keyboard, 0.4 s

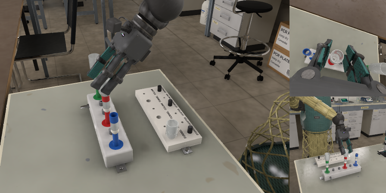R -103 311 523, -64 74 -22, -34 -1 94, 41. Camera 497, 0 57 82, 100 -1 0

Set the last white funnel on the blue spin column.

> d28 r23 w7
